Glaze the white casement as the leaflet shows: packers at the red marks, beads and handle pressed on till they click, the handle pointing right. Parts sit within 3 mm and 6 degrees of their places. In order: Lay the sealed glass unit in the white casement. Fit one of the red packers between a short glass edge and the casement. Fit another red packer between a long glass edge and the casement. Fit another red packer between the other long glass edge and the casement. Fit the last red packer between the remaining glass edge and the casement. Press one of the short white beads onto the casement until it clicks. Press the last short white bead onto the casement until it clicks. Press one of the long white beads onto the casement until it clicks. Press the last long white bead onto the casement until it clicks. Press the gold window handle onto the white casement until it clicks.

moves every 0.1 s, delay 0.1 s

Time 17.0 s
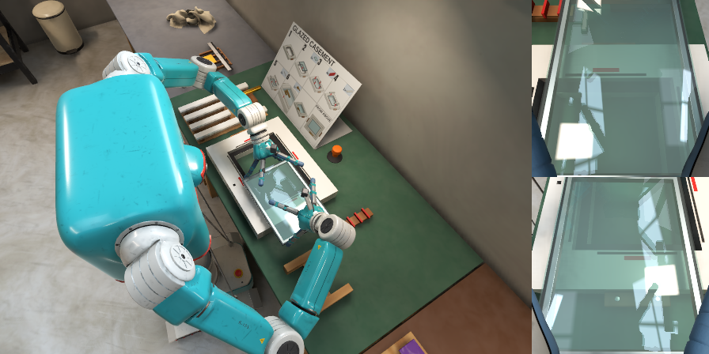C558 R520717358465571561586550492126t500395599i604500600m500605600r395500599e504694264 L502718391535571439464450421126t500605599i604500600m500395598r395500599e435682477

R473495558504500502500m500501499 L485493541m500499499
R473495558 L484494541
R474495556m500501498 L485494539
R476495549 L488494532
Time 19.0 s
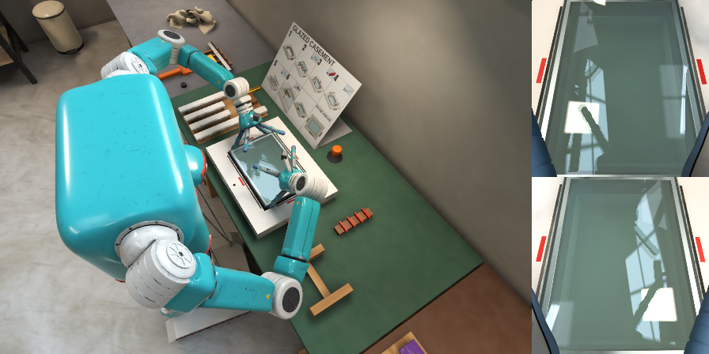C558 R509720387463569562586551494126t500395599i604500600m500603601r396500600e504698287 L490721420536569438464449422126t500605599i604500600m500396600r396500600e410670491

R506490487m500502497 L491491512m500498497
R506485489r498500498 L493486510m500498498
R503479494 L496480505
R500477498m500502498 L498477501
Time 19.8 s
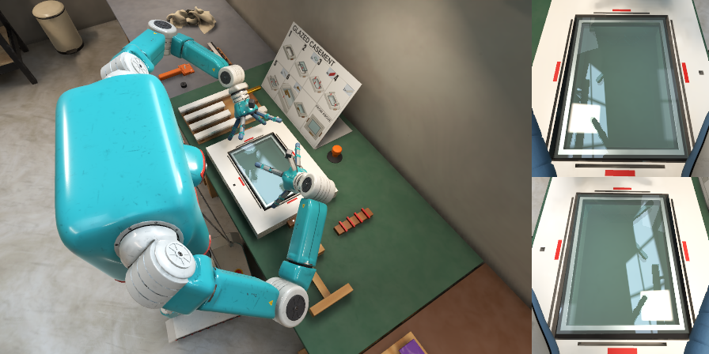C558 R511711382463568563586551495126t500395599i604500600m500604600r396500600e507695283 L487712424537568437464448422126t500605599i604500600m500396600r396500600e406663493

hold
Lm500499499r499500499
Lt500496504i497500503m500503503r503500503
Lt500486513i487500512m500512512r513500512
Lt500476519i476500519m500523518r523500518
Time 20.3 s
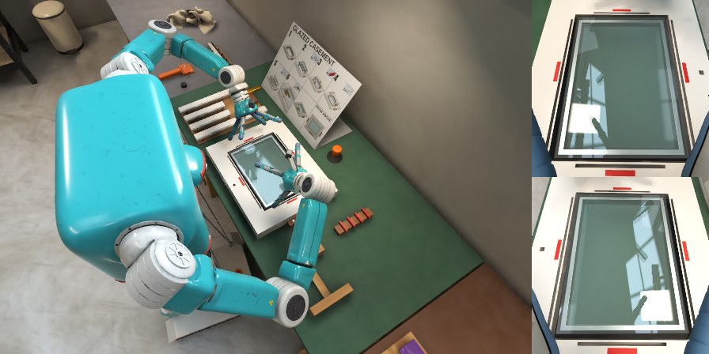C558 R511711382463568563586551495126t500395599i604500600m500604600r396500600e507695284 L487712424537568437464448422126t500602603i602500603m500399603r399500603e406663493

Lt500475516i474500517m500527518r526500517
Lt500485508i482500510m500522513r521500513
Li491500503m500512506
Li498500500r505500503
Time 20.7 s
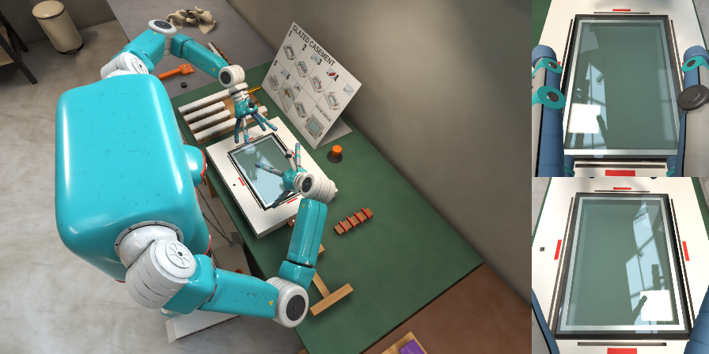C558 R511711382463568563586551495126t500395599i604500600m500604600r396500600e507695284 L487712424537568437464448422126t500574623i573500624m500424622r424500621e406663493

hold
hold
Rt500504504i500500499m500497503r500500499 Li501500499
Rt500514513i497500503m500487512r503500503
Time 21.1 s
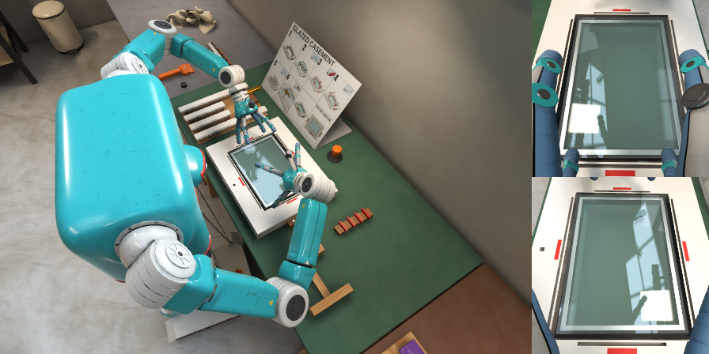C558 R511711382463568563586551495126t500396600i604500601m500603601r396500601e507695284 L487712424537568437464448422126t500573624i572500624m500427623r427500623e406663493

Rt500524520i494500506m500476519r506500506
Rt500525516i494500506m500474517r506500506
Rt500515508m500481510
Rt500509503
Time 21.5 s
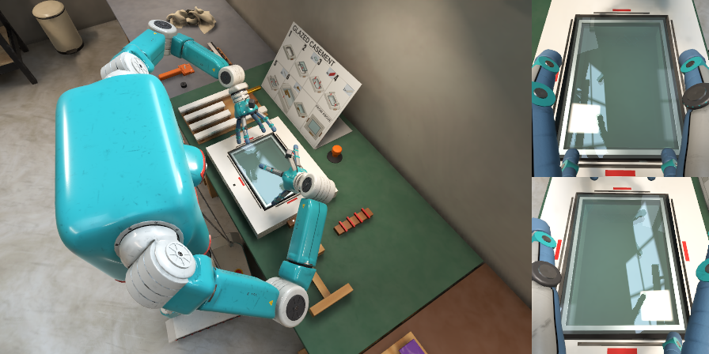C558 R511711382463568563586551495126t500424622i595500610m500575623r405500610e507695284 L487712424537568437464448422126t500573624i572500623m500427623r427500623e406663493

Rt500503501m500497500
Ri502500498r498500498
R499498500499500499500t500504500m500497499 L499498500500499500500t500496500i496500500m500505500r505500500
R500497500498500495500t500512500m500488500 L499497501500497503500t500488500i488500500m500513500r512500500
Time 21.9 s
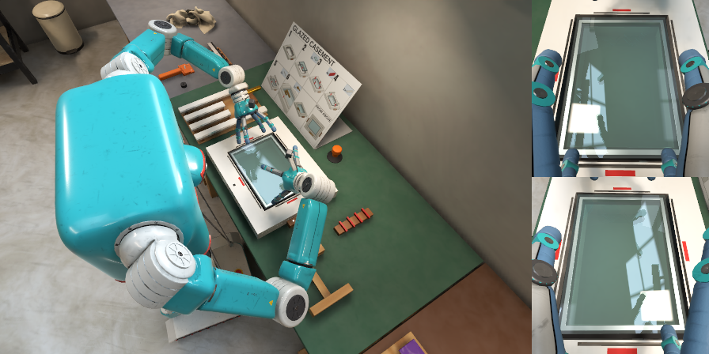C558 R511711382463569563586551494126t500428623i593500611m500571623r407500611e507695284 L487712424537568437464448422126t500572624i572500623m500428623r428500624e406663493

R500496499497500491500i503500497r497500497 L498496502501494508500i488500500m500512500
R501495498495500487500t500510500m500489500 L496496504502491511500t500491499i489500499m500511499r510500499
R502495498493500484500t500507500m500489500 L494496506502489512500t500494500i489500500m500512500r510500500
R503495498493500483500t500506500m500489500e509490505 L491497509502489513500t500494500i489500500m500512500r511500500
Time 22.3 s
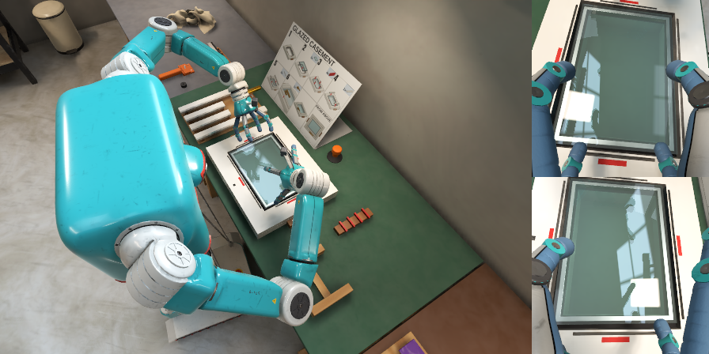C558 R512710382477579557594534491102t500441624i593500612m500557623r407500612e511691284 L486711426534575443482446418102t500559623i557500623m500443623r442500623e407660494

R503496497493499483500t500506500m500489500e508491505 L489497512503488513500t500494500i488500500m500513500r512500500
R505496495493499483500t500506500m500489500 L487498514503488513500t500494500i488500500m500512500r511500500
R507496494492499483500t500507500m500489500 L485499515503488512500t500493500i488500500m500512500r511500500
R509497493492498484500t500507500m500488500 L484499518503487512500t500492500i489500500m500506500r512500500
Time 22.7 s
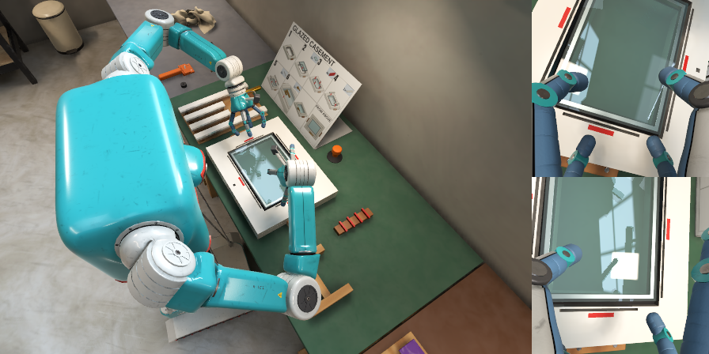C558 R515709380498588548599508490082t500449624i593500612m500544624r407500612e515686286 L480711432529583452508448415080t500551624i543500623m500458623r455500623e405654496

R511497492492498484500t500508500m500488500 L483500520503486512500t500491500i495500500m500505500r505500500
R514498489492498484500t500508500m500488500 L482501521504486511500t500491500i496500500m500504500r505500500
R516499487492497484500t500508500m500487500 L481501521504487511500t500490500r503500500
R520500485492496484500t500512500m500487500 L480501521504487510500t500490498i482500495m500517496r519500495
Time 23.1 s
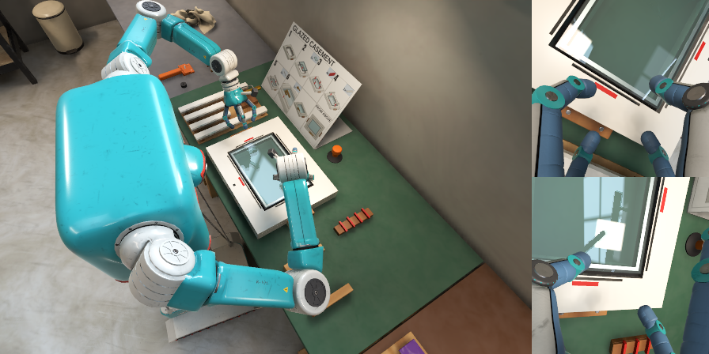C558 R522709375518591538598483495059t500459624i593500612m500531624r407500612e518680286 L473711442522590463534457416064t500540624i537500623m500463623r462500623e399647496

R526502482492495485500t500512500m500487500 L481502522504486510500t500497500i499500500m500501500r502500500
R532505478492493487500t500513499m500487499 L481502522505485510500t500490498i488500497m500512497r512500497
R538507474493491490500t500513499m500493499e503490477 L481502521505485509500t500500501i507500502m500494502r493500502
R541510472493489495500t500513500m500495500e501491475 L482503520505485508500t500501500
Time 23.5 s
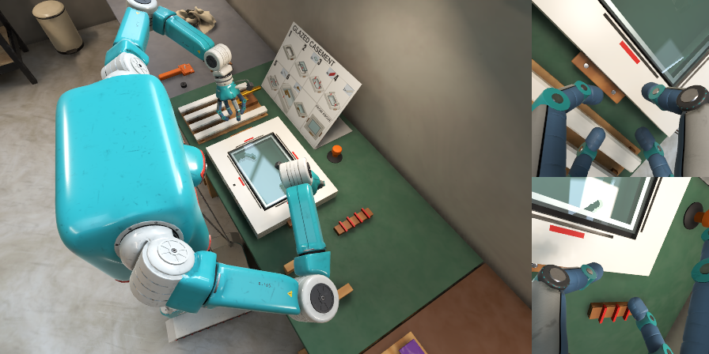C558 R536711366532590530593464508030t500474623i593500612m500517623r407500612e521674278 L464713452516595473557469424046t500532623i528500622m500472622r472500622e394641496

R540513472492489500500t500512500m500497500 L482503520506485508500
R539516474490489503500t500504498i503500497m500490496r497500497 L483503519506485508500
R535518477488488506500t500516490i501500499m500474483r499500499 L485503517506485508500m500498500
R528519482488489508500t500504498i503500497m500494497r497500497 L487503514506485507500
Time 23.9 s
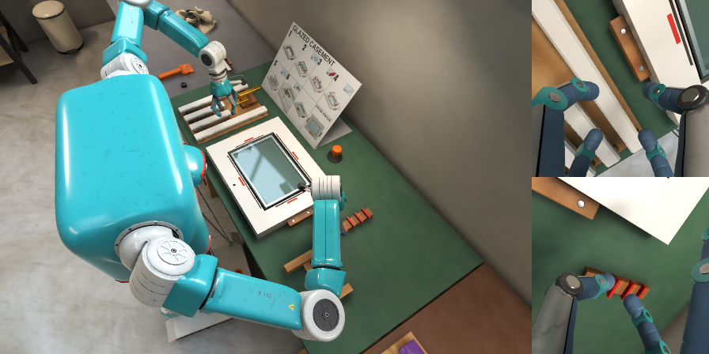C558 R552718354523595521591471529007t500486620i592500612m500506619r408500612e522669273 L457715460510598485576483437057t500536623i535500623m500465623r465500623e390636496

R522519486488490509500t500512495i502500499m500487492r498500499 L489502513506485507500
R515520490488490510500t500510496i498500502m500491494r502500502 L491502510507485506500
R511519494488491510500t500516490i496500503m500482485r504500503 L494502507507485505500
R507517497490493509500t500494504i504500496m500514507r496500496 L496502504506487504500
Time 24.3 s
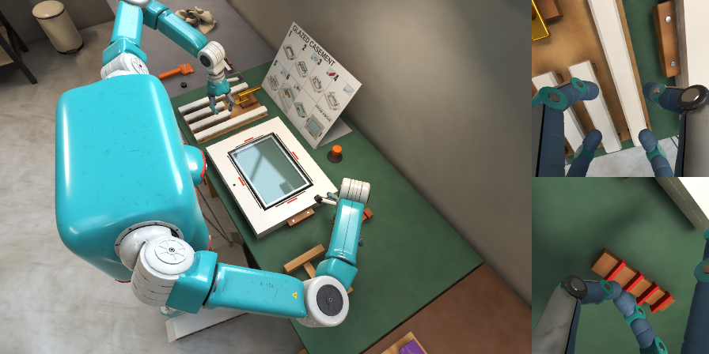C558 R560728349507600506589491545000t500493619i591500613m500500616r409500613e524667282 L453716465503600496589496455058t500536623i535500623m500464623r465500623e391637496

R503513498493495507500t500492504i505500496r495500496 L498501502504490503500
R500506499496497504500i506500495m500514507r494500495 L498500500502495502500
Rt500496502
hold
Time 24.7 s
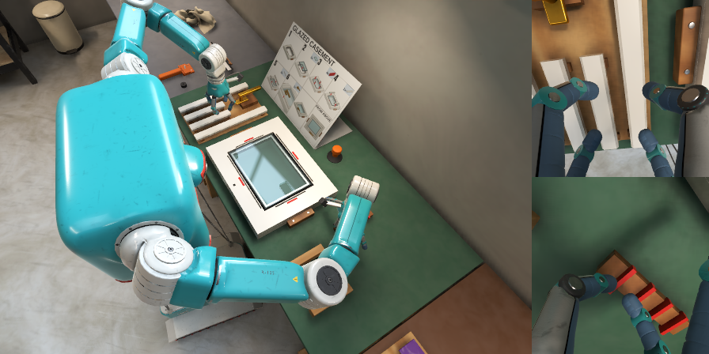C558 R560731349500600500587501550015t500485623i596500609m500513623r404500609e524667287 L453717466500600500593500463058t500536623i535500623m500464623r465500623e392638496

R500499499t500501500
R500500499t500501500
R500506500
R501511500501499499500
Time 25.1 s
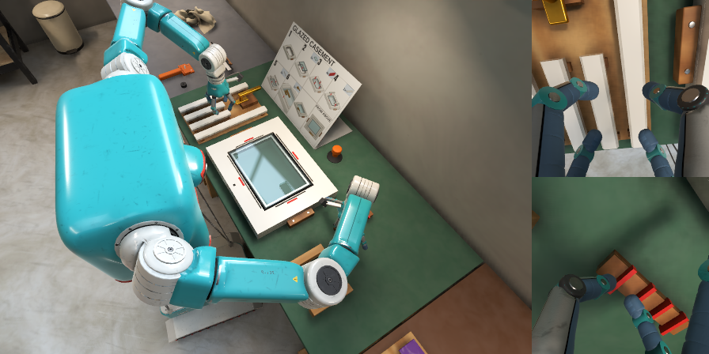C558 R561732349500600500587500550015t500486623i596500609m500514623r404500609e524668288 L453717465500600500593500463058t500536623i535500623m500464623r465500623e392638496

R500512500
R499510500500500500500
R499505500
hold
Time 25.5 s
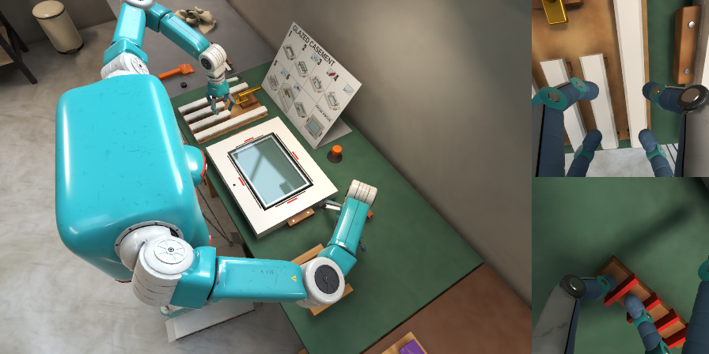C558 R561737349500600500586500550015t500486623i596500609m500514623r404500609e523670288 L453717465500600500593500463058t500536623i535500623m500464623r465500623e392638496

Rt500505500m500495500
hold
hold
Rt500505500m500495500
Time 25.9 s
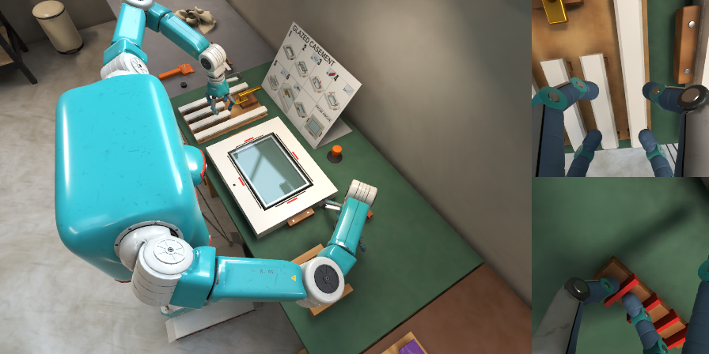C558 R561737349500600500586500550007t500491623i596500609m500511623r404500609e523670288 L453717465500600500593500463058t500536623i535500623m500464623r465500623e392638496

Rt500504500m500495500
Rt500504500m500495500
Rt500502499m500496498
Rt500506496i498500501m500490494r502500502
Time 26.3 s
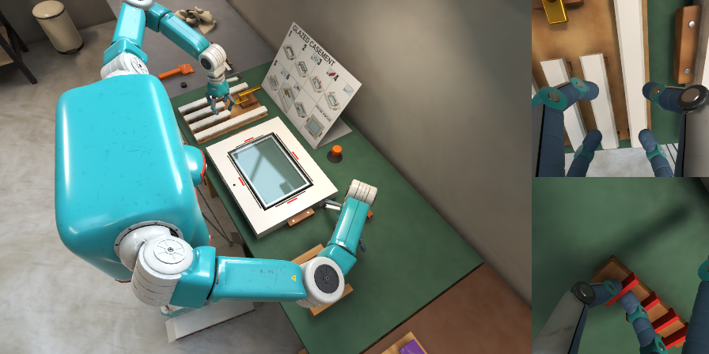C558 R561736349500600500586500550003t500492624i596500609m500508624r404500609e523670288 L453717465500600500593500463058t500536623i535500623m500464623r465500623e392638496

Rt500511493i495500504m500485490r505500504
Rt500511493i495500504m500484490r507500505
R500498500t500511493i495500504r506500505
R500494500i495500504r505500504
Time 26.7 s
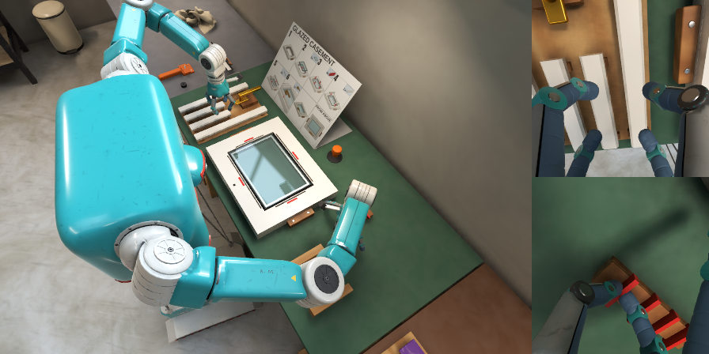C558 R561737349500600500586500550000t500494623i591500613m500507623r410500613e523670288 L453717465500600500593500463058t500536623i535500623m500464623r465500623e392639496

R499490500501502498500i495500504r506500504
R498487501504506496500i494500504
R497486501507510495500i494500504r505500503
R495485502509512494500i494500504r505500503e497505480
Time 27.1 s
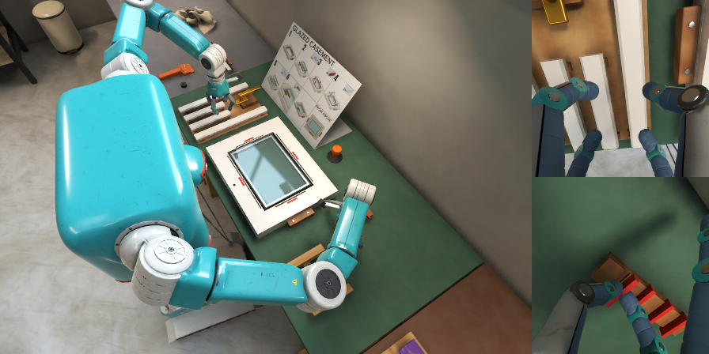C558 R561732349505600505590493543000t500494622i585500617m500507623r416500618e524669284 L453717465500600500593500463058t500536623i535500623m500464623r465500623e392638496

R494484505510514493500i495500503r506500503
R492484507510514493500
R490485508510514494500
R488485510511515495500i498500501r504500502
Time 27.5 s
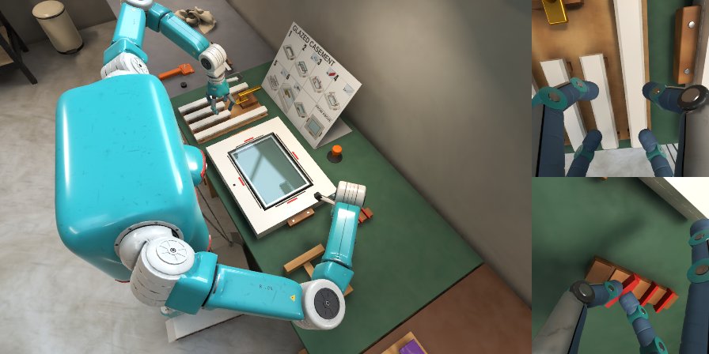C558 R558726353518597517595479521000t500494622i580500620m500507623r422500621e522671276 L453717465500600500593500463058t500536623i535500623m500464623r465500623e392638496

R486487512511515496500
R485487515512514497500
R483488517512514498500
R481489518511515499500
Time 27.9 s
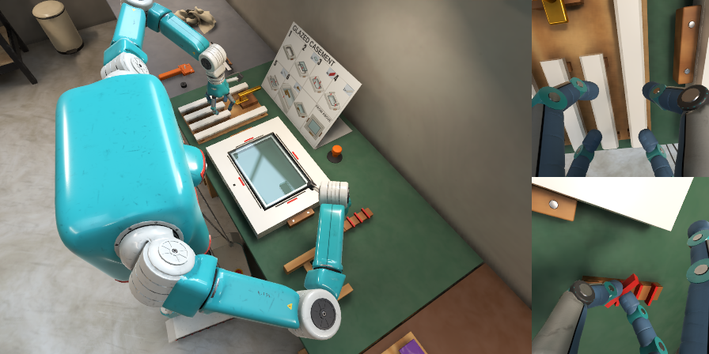C558 R552721359527592529596473496000t500494622i579500621m500507623r425500622e520675274 L453717465500600500593500463058t500536623i535500623m500464623r465500623e392638496

R479490520510516500500
R478491522510516501500
R476493524510515502500e492519517
R475493525510515503500
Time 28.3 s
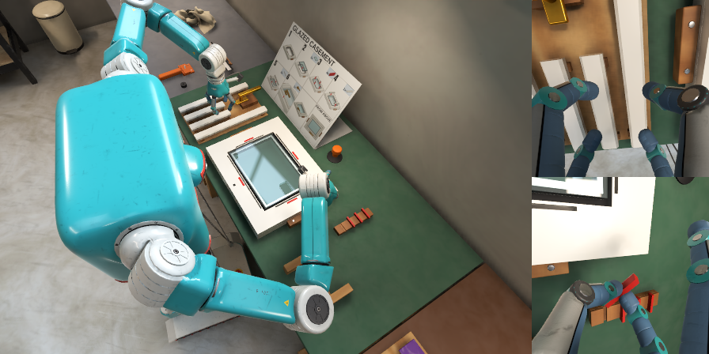C558 R543717369534587535592476470000t500494622i579500621m500507623r425500622e517681279 L453717465500600500593500463058t500536623i535500623m500464623r465500623e392639496

R475494526509516505500
R475495527507516506500
R475497527506516507500
R475498526504516508500
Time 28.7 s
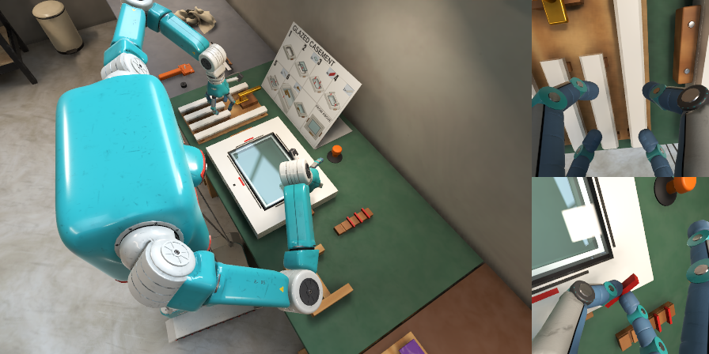C558 R532716380535586537583489446000t500494622i579500621m500507623r425500622e514687291 L453717465500600500593500463058t500536623i535500623m500464623r465500623e392639496

R475499525503516509500
R477500524502516510500e496497531
R478502523501515511500e502488529
R480502522500515511500e504483529
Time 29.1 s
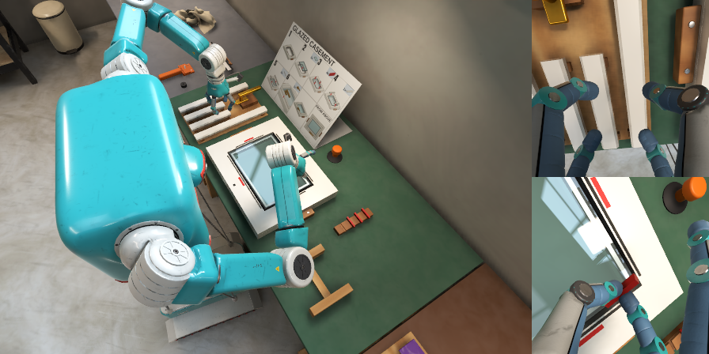C558 R522716391531590531569502428000t500494622i579500621m500507623r425500622e512686305 L453717465500600500593500463058t500536623i535500623m500464623r465500623e392638496

R482503520498515511500e499487528
R484503518497515511500e494492528
R485504516497515511500e495491526
R487505514496515511500e494491524
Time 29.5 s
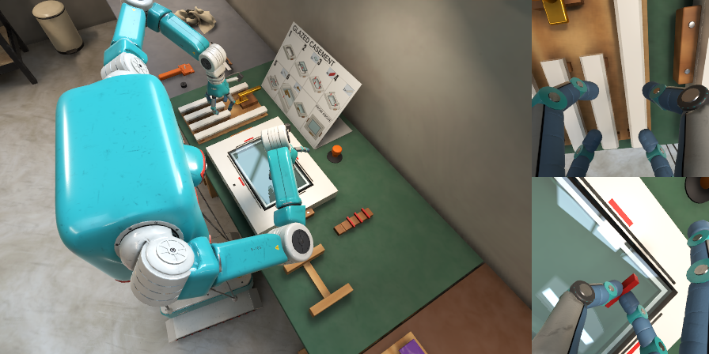C558 R515719399521595522550508414000t500494622i579500621m500507623r425500622e510681317 L453717465500600500593500463058t500536623i535500623m500464623r465500623e392639496

R489506512495515511500 L500498500
R491506510494514510500
R493507508493514510500
R495507506493514509500
